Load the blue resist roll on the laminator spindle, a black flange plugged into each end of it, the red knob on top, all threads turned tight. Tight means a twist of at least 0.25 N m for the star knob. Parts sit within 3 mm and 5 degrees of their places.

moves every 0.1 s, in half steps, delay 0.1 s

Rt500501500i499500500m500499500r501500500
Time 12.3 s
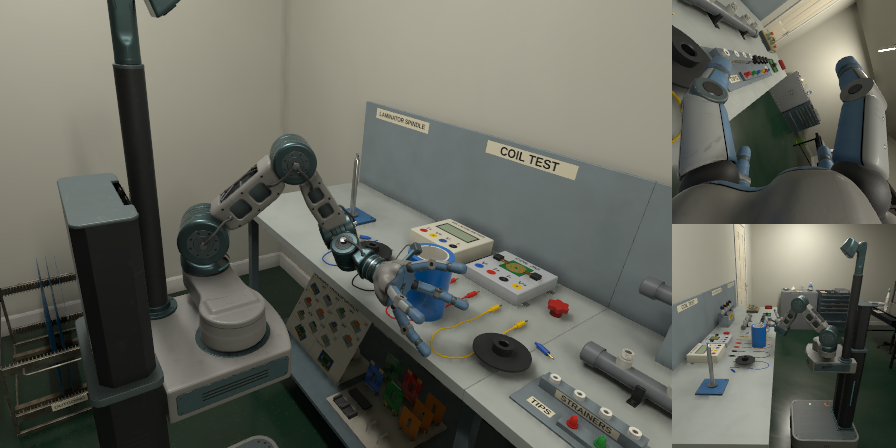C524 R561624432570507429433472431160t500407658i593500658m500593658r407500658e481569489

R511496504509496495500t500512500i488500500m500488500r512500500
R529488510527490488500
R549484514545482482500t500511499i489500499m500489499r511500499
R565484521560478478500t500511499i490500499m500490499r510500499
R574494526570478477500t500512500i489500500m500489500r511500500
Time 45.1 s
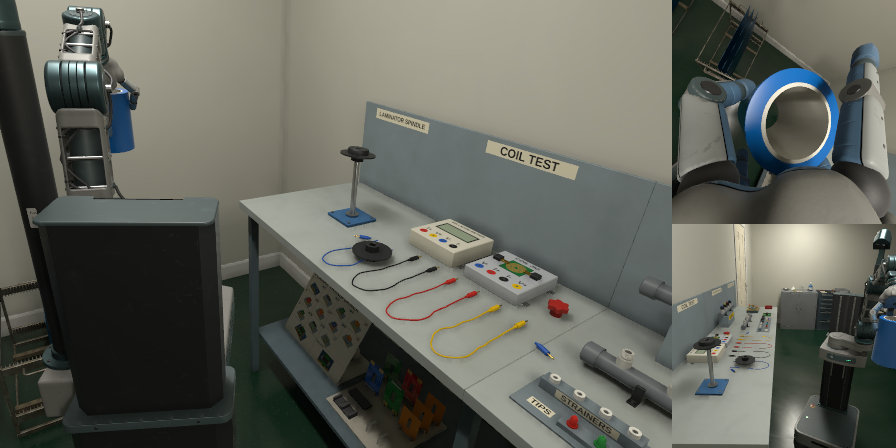C524 R345561565479580556594500535103t500440657i609500650m500562657r402500656e383535462

B553501510
B545501507
R502492493 B534501505
B521501504
B508500500
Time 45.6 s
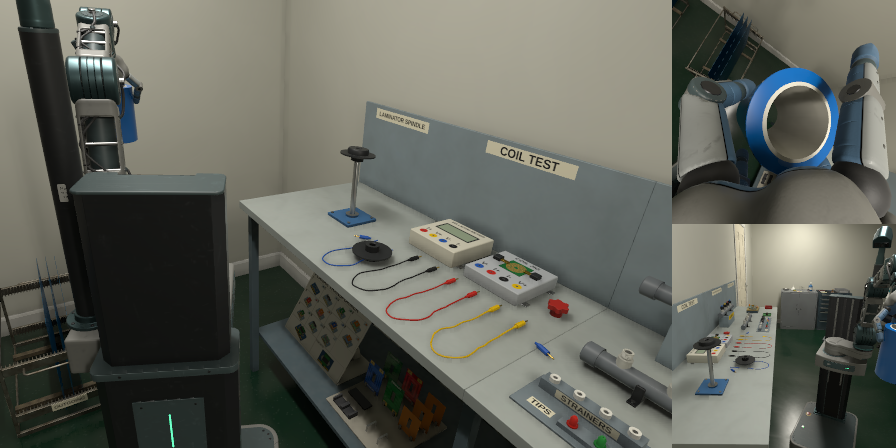C524 R338561588478580556593500537103t500440657i609500650m500562657r402500656e378535487

B501500492
R503492495501502502500 B502500483
B505500473
B508500465
R506496500 B509500458
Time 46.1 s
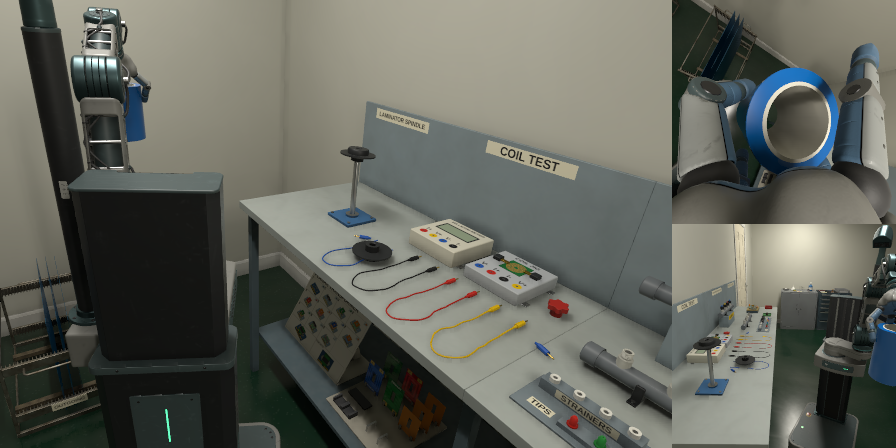C524 R344561594481580557595500532103t500440657i609500650m500562657r402500656e379535492

B511500452
B512500446
B514500440
R503494497 B515499435
B516499430
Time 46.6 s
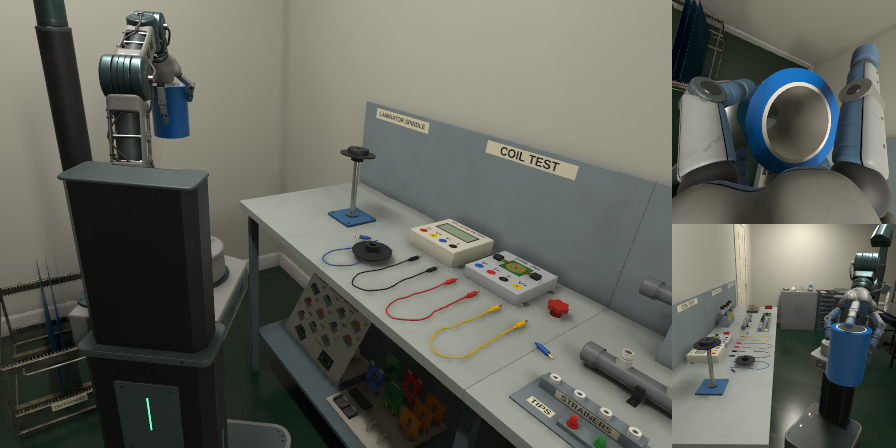C524 R375561615493580560599500511103t500440657i609500650m500562657r402500656e387535507

B517499426
B518499424
B518499422
B518499420
B519499420
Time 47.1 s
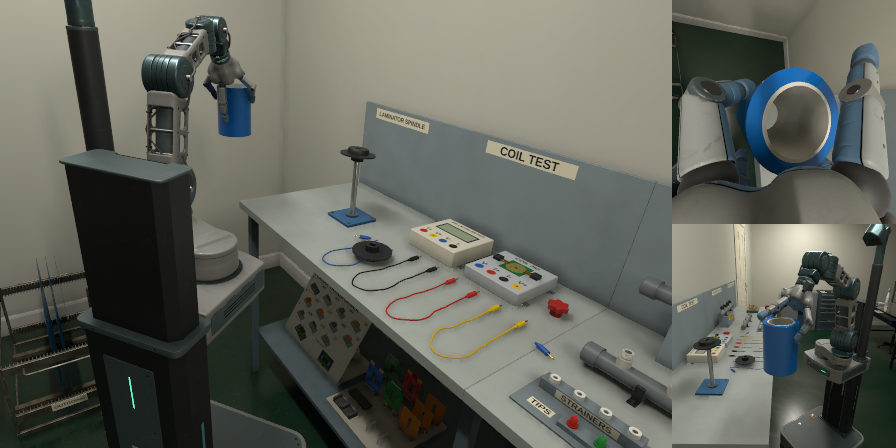C524 R424561633511580559598500482103t500440657i609500650m500562657r402500656e403535526

B519499421
B518499423
B517499425
B516499429
B515499433
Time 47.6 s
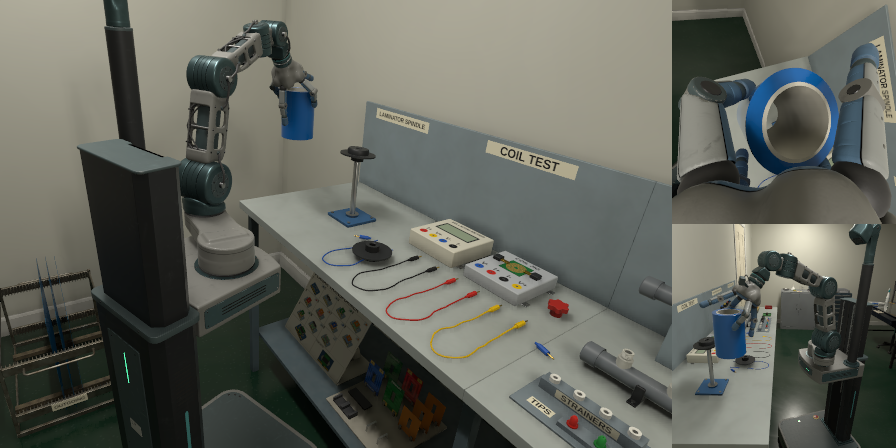C524 R477561636528580553589500454103t500440657i609500650m500562657r402500656e425535540

B514499439
B513499445
B512499452
B510499459
R496494498 B508499467
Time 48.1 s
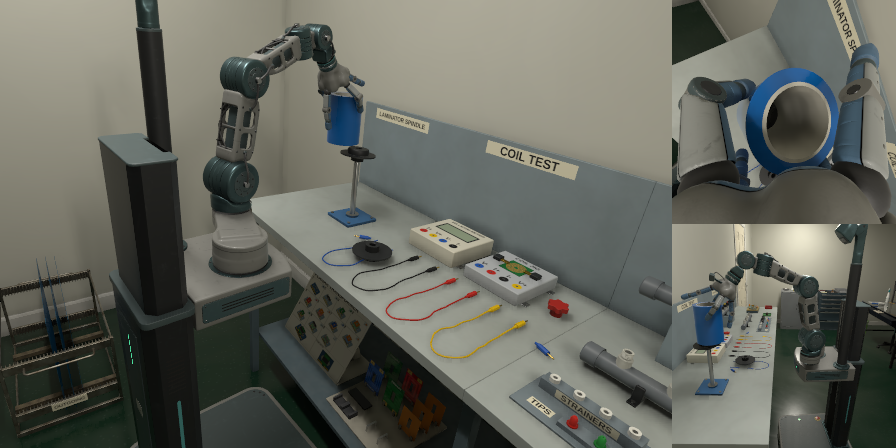C524 R514561628539580546576500435103t500440657i609500650m500562657r402500656e444535545

B506500475
B504500484
R496494498 B501500492
hold
hold
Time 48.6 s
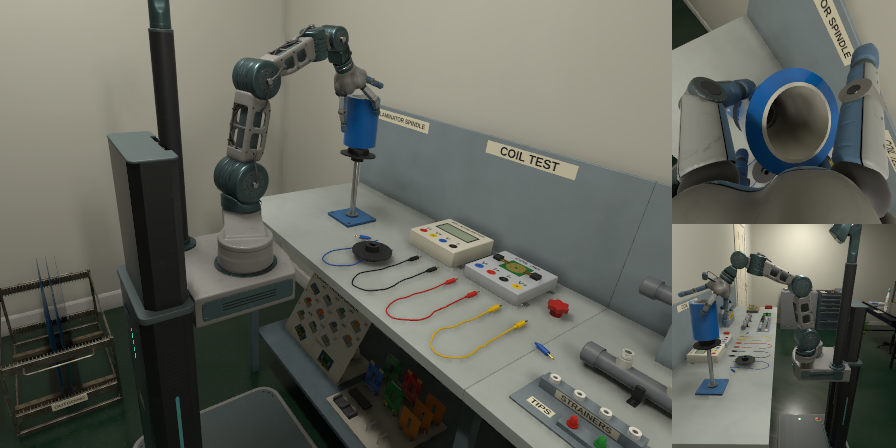C524 R526561623542580543572500430103t500440657i609500650m500562657r402500656e452535546

hold
hold
hold
R497496497
R500506500
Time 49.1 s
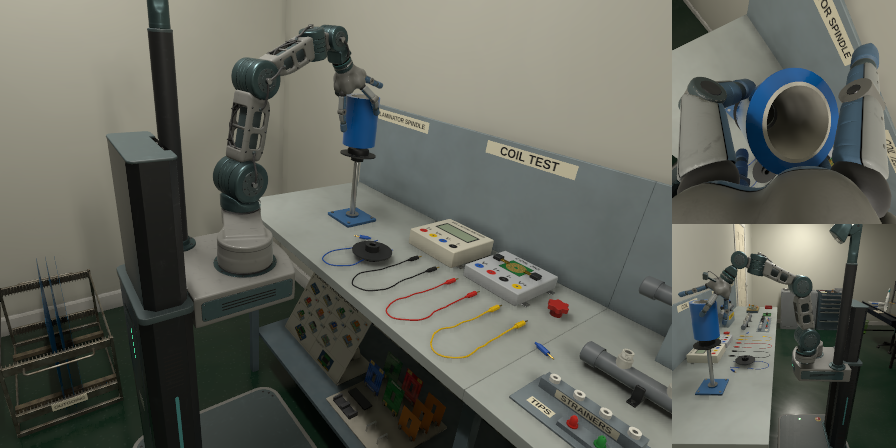C524 R525561623542580543572500430103t500440657i609500650m500562657r402500656e451535546

R500518503
R500524503
R499522498
R498520494
R496524495
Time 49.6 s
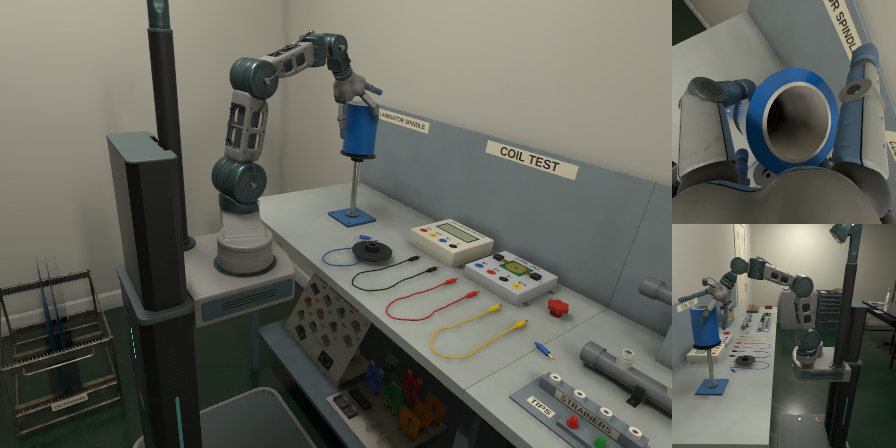C524 R526567624542580543572500430103t500440657i609500650m500562657r402500656e450535546

R496530498
R497538497
R497556497
R497574497
R499584498
